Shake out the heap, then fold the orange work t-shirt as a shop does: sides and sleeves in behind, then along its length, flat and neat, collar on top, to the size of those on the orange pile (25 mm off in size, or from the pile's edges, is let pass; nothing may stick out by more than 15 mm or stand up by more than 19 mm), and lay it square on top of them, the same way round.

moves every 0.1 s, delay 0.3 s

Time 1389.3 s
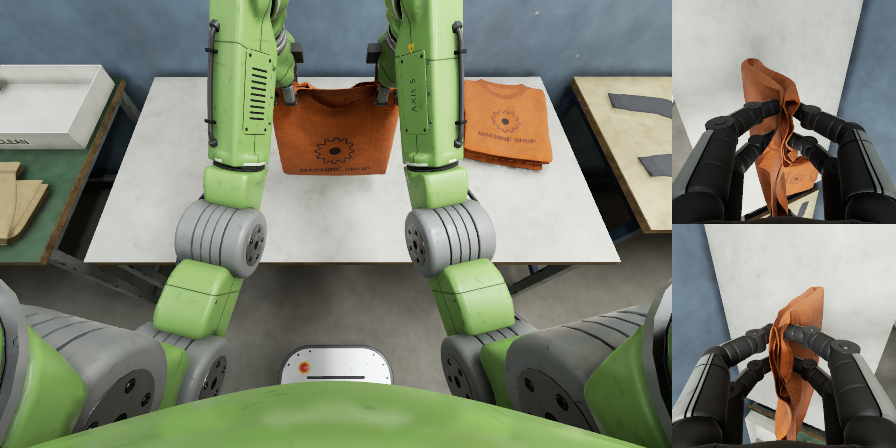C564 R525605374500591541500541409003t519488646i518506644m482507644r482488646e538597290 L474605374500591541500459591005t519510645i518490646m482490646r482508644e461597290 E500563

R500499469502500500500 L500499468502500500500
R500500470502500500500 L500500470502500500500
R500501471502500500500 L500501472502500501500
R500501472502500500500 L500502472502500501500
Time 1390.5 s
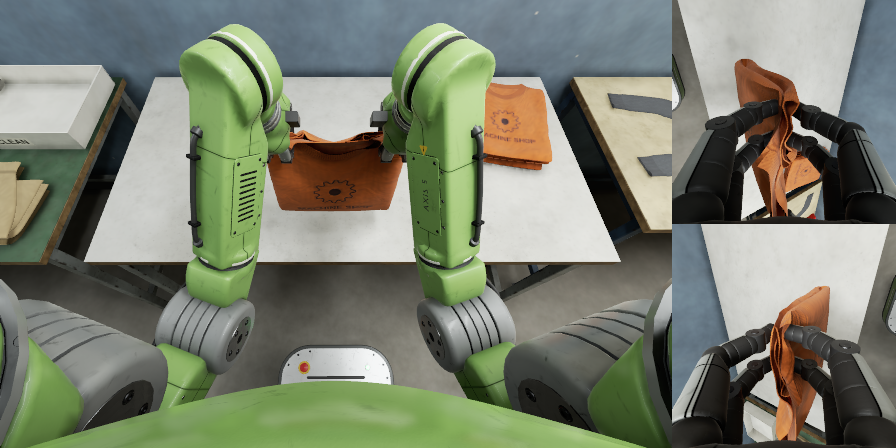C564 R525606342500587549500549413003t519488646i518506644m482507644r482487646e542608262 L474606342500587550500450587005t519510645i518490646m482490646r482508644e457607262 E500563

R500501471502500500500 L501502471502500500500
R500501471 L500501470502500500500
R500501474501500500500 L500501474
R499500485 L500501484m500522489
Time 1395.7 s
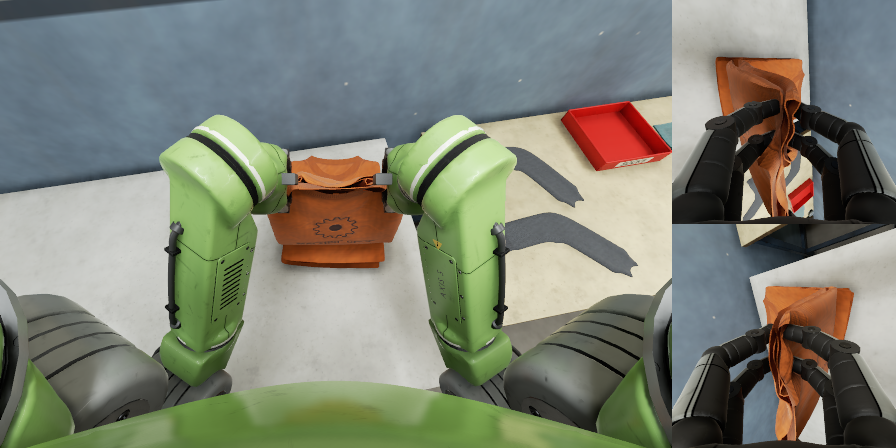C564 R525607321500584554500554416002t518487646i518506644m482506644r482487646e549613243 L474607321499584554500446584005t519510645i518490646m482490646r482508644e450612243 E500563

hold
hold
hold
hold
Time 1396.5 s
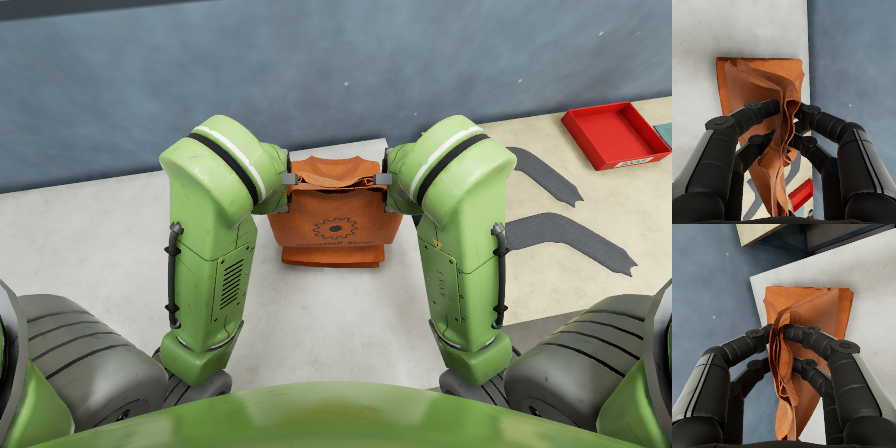C564 R525607321500584554500554416002t518487646i518506644m482506644r482487646e549613244 L474607321499584554500446584005t519510645i518490646m482490646r482508644e450612243 E500563

R498505482504500500500 L499505482504500500500
R499506485504501500500 L499505486503501500500t500488494
R499506490 L499506490
R500506494500500500500 L499507493500500500500
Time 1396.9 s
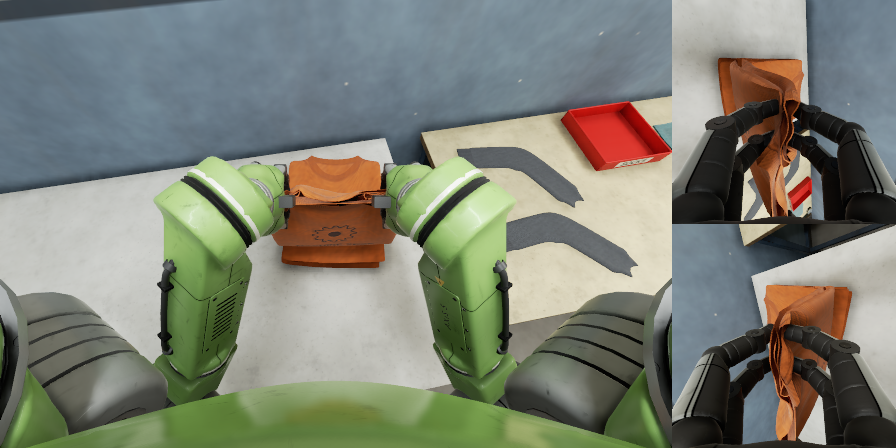C564 R524608315500581559500559419002t518487646i518506644m482506644r482487646e553617238 L474609315500581559500441581005t519510645i518490646m482490646r482508644e446617237 E500563

R500507496 L500507496
R500507497499500500500 L500506498499500500500
R499506498 L500506498
R500505499499500500500 L500506498499500500500
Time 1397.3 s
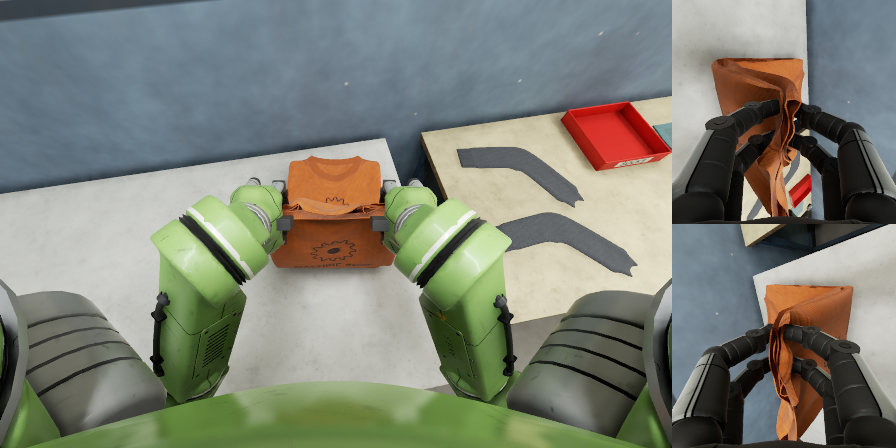C564 R524611310500579562499562421002t518487646i518506644m482506644r482487646e557620235 L473611310500579561501439579005t519510645i518490646m482490646r482508644e442620234 E500563

R500504499499500500500
L500502500
R500501500 L500501501
R500501502 L500501502
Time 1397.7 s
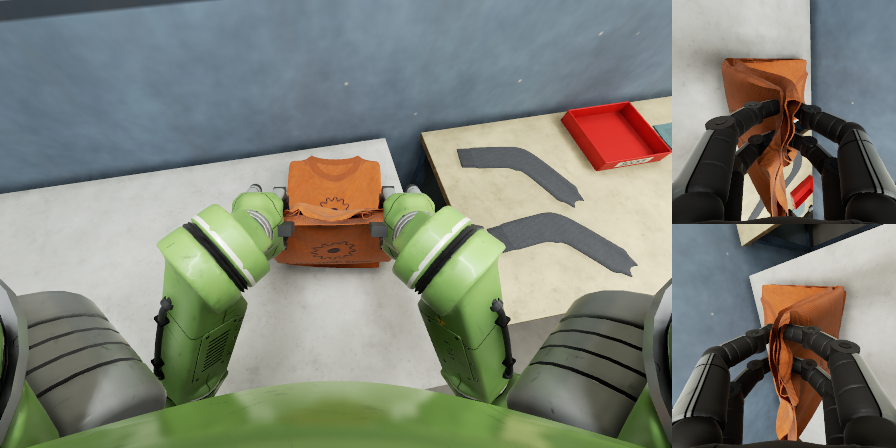C564 R524614309500579561500561421002t518487646i518506644m482506644r482487646e558622234 L473614309500580561501439580005t519510645i518490646m482490646r482508644e441622233 E500563

R500501505499500500500 L500501505499500500500
R500501508498500500500 L499501508498500500500
R500502511498500500500 L500502511498500500500
R500503512498500500500 L500503512498500500500
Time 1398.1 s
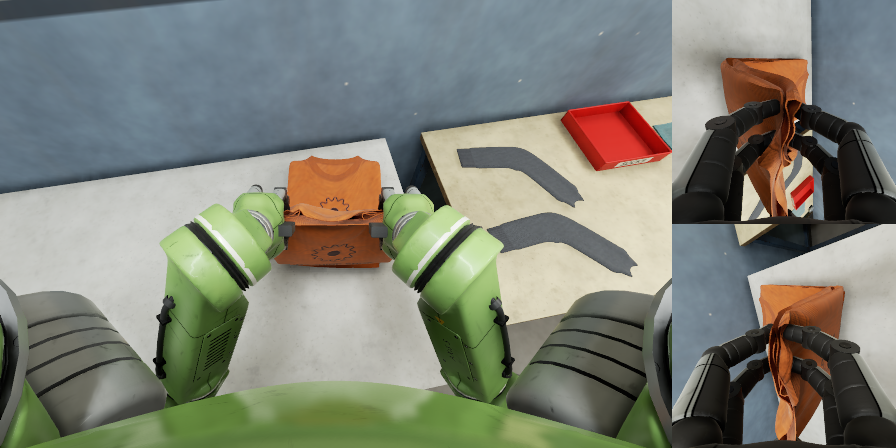C564 R524614310500580560500560420002t518487646i518506644m482506644r482487646e558622234 L473614310500580560501440580005t519510645i518490646m482490646r482508644e441622233 E500563

R500503513498500500500 L500503512497500500500
R500502513498500500500 L500503512
R500503513498500500500 L500503513498500500500
R500504513498500500500 L500504513498500500500
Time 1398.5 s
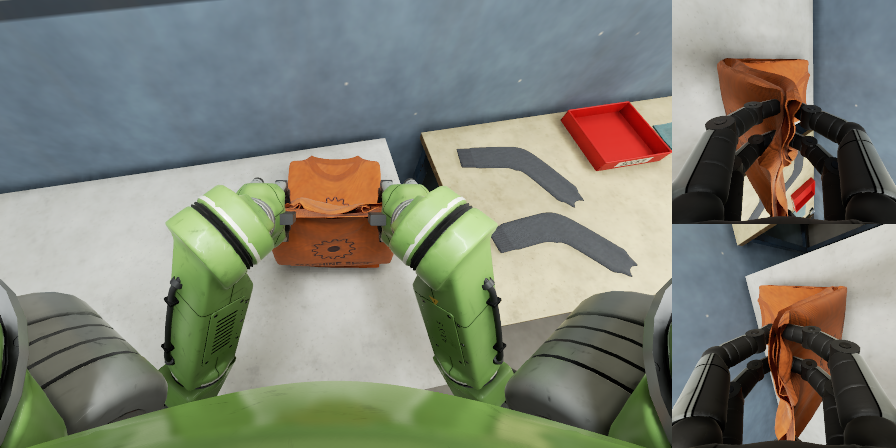C564 R524616314500582558500558418002t518487646i518506644m482506644r482487646e554622237 L473616314500582558500442582005t519510645i518490646m482490646r482508644e444622236 E500563

R501505514497500500500 L500505514497500500500
R501506515496500500500 L500506515496500500500
R500507516496500500500 L500507517495500500500
R500508517496500500500 L500508517495500500500
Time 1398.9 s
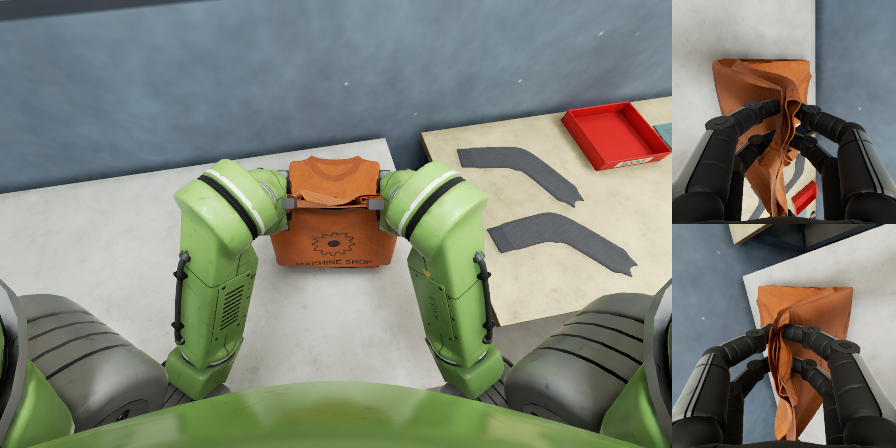C564 R524617319500584555500555416002t518487646i518506644m482506644r482487646e551622241 L473617319500584555500445584005t519510645i518490646m482490646r482508644e448621240 E500563

R500509517495500500500 L500509517496500500500
R500509517495500501500 L500508517496500500500
R500509516496500501500 L500509516496500500500i500521489e504493512
R500509516496500500500 L500509516495500500500
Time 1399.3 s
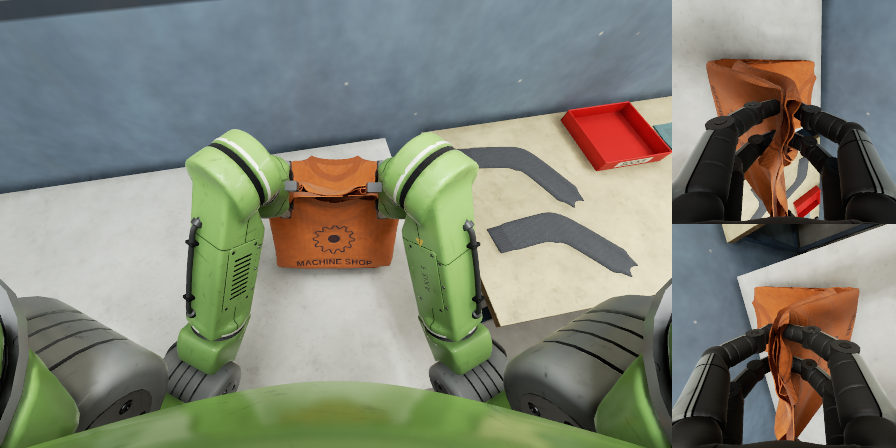C564 R524621326500587549500549413002t518487646i518506644m482506644r482487646e547621247 L473621326500587549500451587005t519510645i518490646m482490646r482507644e451620246 E500563

R500509517494500500500 L500510516494500500500
R500511518493500500500 L500511517493500500500
R500511518493500500500 L501511518493501500500
R500512518492500500500 L500512519492501500500
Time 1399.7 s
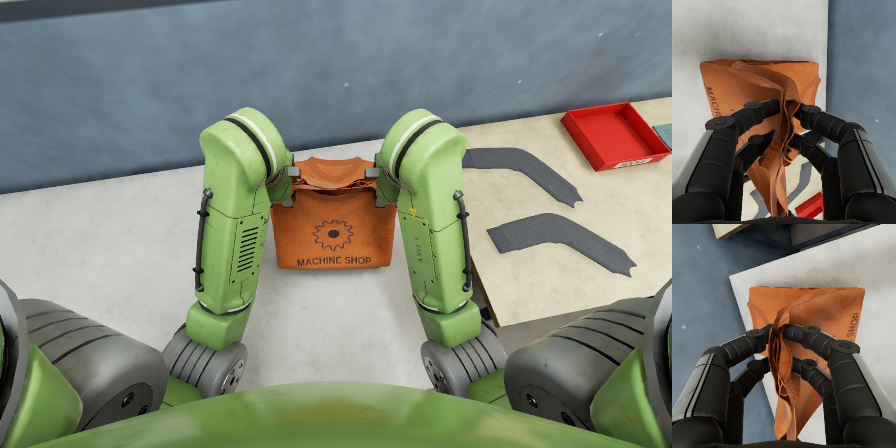C564 R524626333500590543500543410003t518487646i518506644m482506644r482487646e545620253 L473626333500591542500458591004t519510645i518490646m482489646r482507644e453619252 E500563

R501512518492500500500 L500512518492500500500
R501512518492500500500 L500512518492500500500
R500512517492501500500 L500512517492500500500
R500511516493500500500 L500511516493500500500
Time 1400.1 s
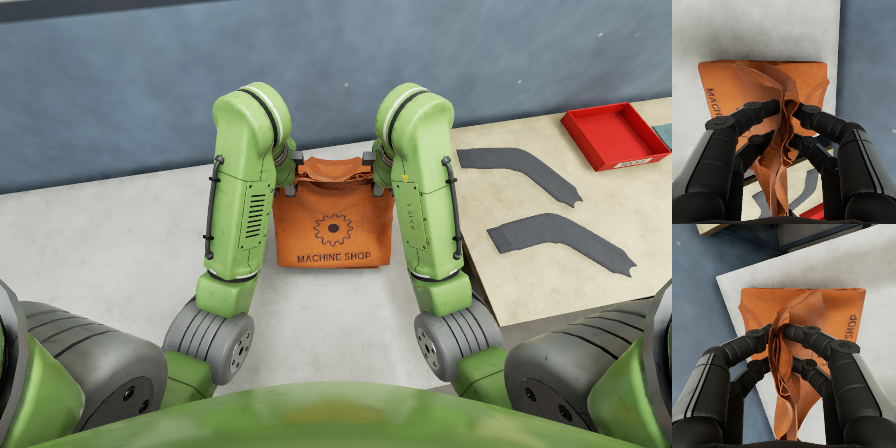C564 R524631341500595532500532405003t518488646i518506644m482506644r482487646e543617262 L473631341500595532501468595004t519510644i518489646m482489646r482507644e455616261 E500563

R500506510496500501500 L500506510496500500500
hold
hold
hold
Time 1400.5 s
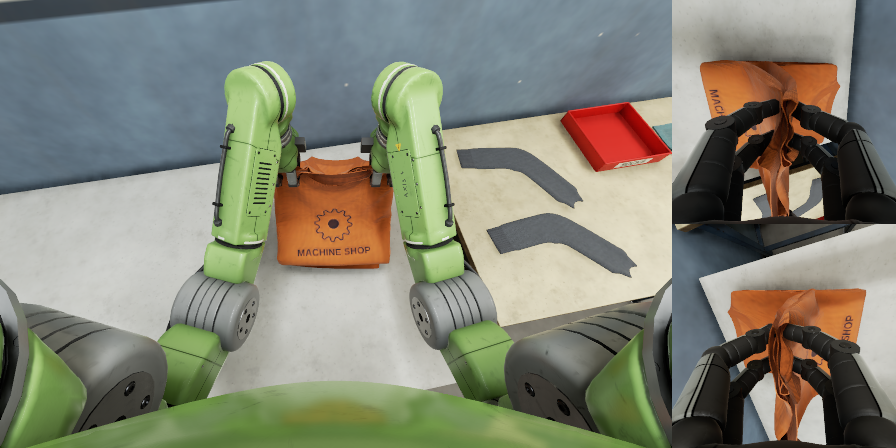C564 R524637348501598520500520402003t518488646i518506644m482507644r482488646e541614271 L473637348500598520501480598004t519510644i518489646m482489646r482507644e457613270 E500563

hold
hold
hold
R500500500
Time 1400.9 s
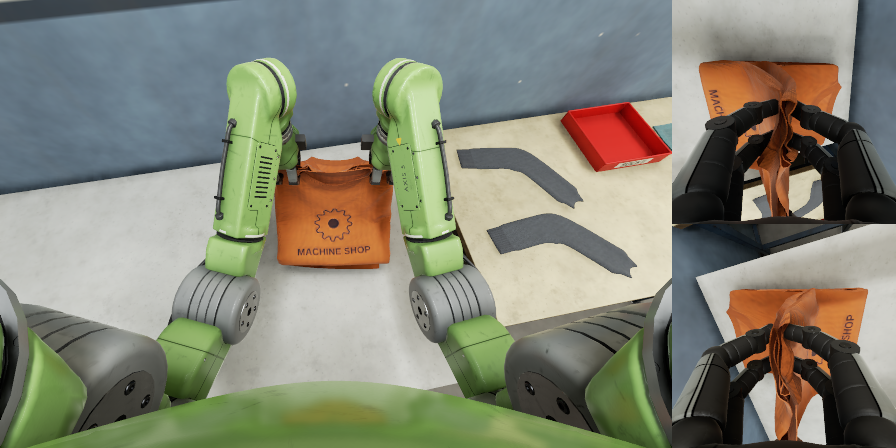C564 R524637349500598519499519402003t518488646i518506644m482507644r482488646e541614272 L473637349500598519501481598004t519510644i518489646m482489646r482507644e457612271 E500563

hold
hold
hold
R500504507497500500500 L500504507497500500500
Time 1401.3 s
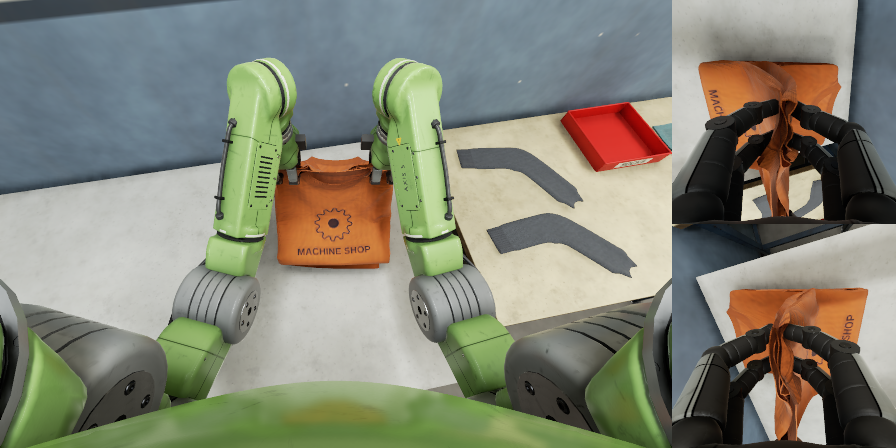C564 R524637349500598519499519402003t518488646i518506644m482507644r482488646e541614272 L473637349500598519501481598004t519510644i518489646m482489646r482507644e457612271 E500563

R500509516494500500500 L500509517493500500500e502489522
R500511521492500500500 L500512523492500500500
R499512521492501500500 L500512522492500500500
R500512519492501500500 L499512519492501500500
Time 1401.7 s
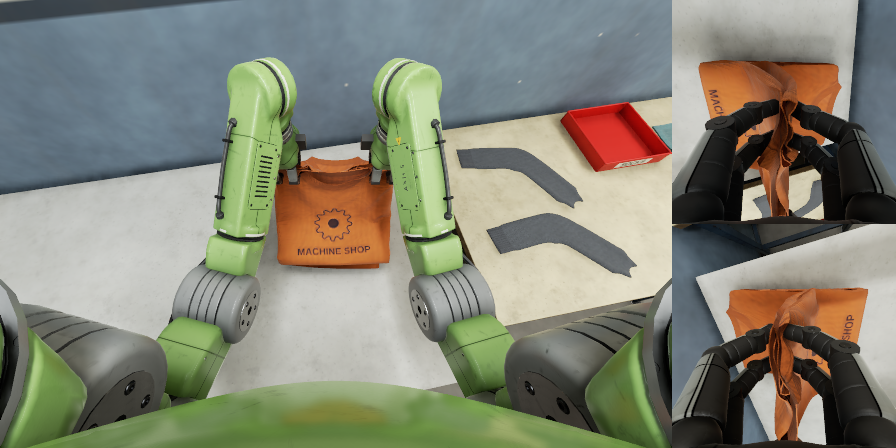C564 R524638350500598518499518402003t518488646i518506644m482507644r482488646e541614274 L473638351500598518501482598004t519510644i518489646m482489646r482507644e457612274 E500563

R500509517493501500500t500515493 L499510517493501500500
R500508514494500500500 L500509515494500500500
R500509513495500500500 L500508514495500500500
R500509513495500500500 L500509513495500500500
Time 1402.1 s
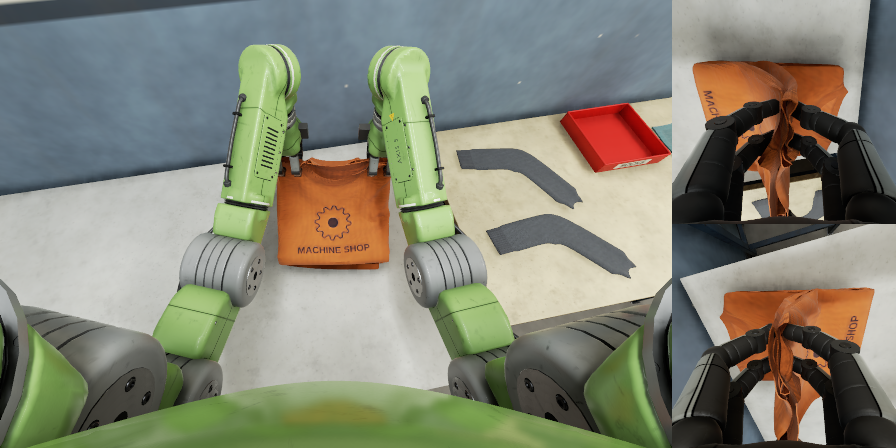C564 R524644358500600505499505400003t518488646i518506644m482507644r482488646e539610284 L473644359500600505501495600004t519509644i518489646m482489646r482507644e459608284 E500563

R500509513495500500500 L500509513495500500500
R500509513495500500500m500483491 L500509513495500500500
R500509511496500501500 L500508511495500500500
R500505506498500501500 L500505506
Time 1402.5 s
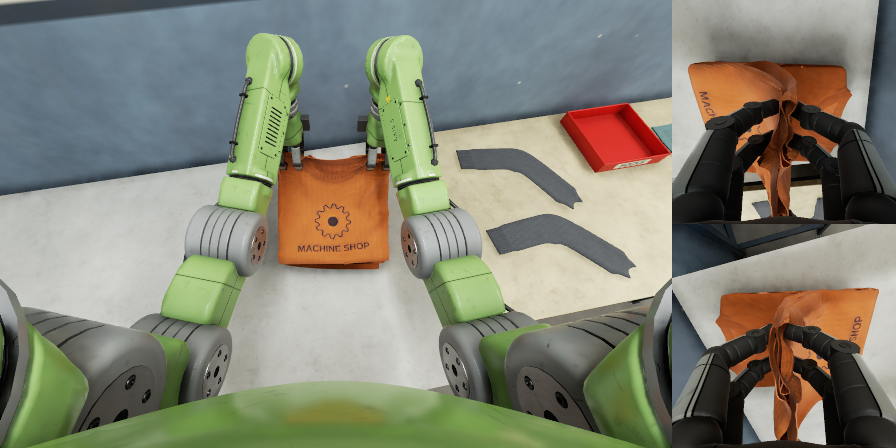C564 R524648365500600496498496400003t518488646i518507644m482507644r482488646e538607294 L473648365500600496502504600004t519509644i518489646m482489646r482507644e460605294 E500563

hold
hold
hold
hold
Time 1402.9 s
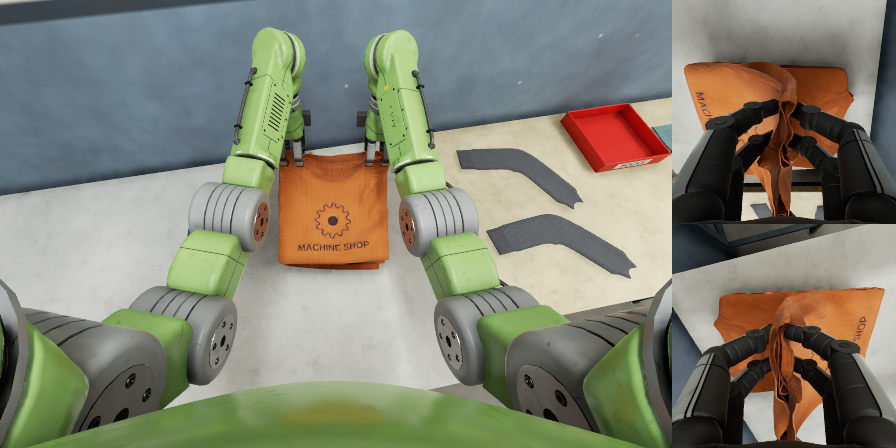C564 R524652369500599490499490401003t518488646i518507644m482507644r482488646e538605300 L473652370499599489502511599004t519509644i518489646m482489646r482507644e460602301 E500563

hold
L499500501
hold
L500500499
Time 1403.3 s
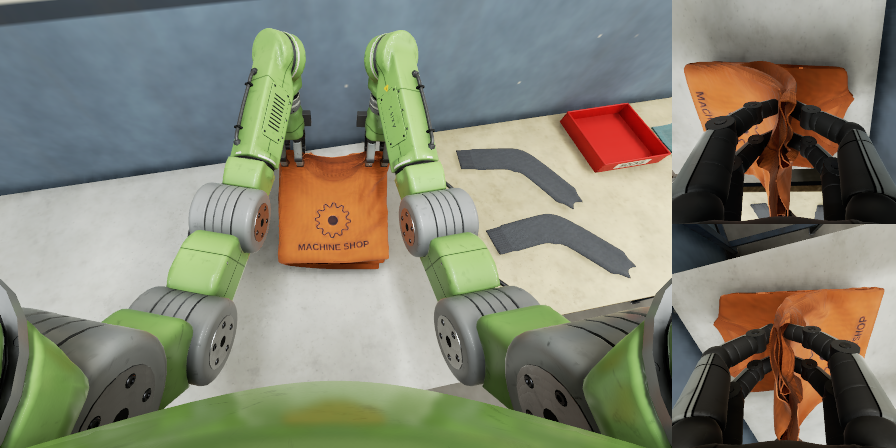C564 R524652369499600490499490400003t518488646i518507644m482507644r482488646e538605301 L473652370499599490502510599004t519509644i518489646m482489646r482507644e460602301 E500563

hold
hold
hold
hold
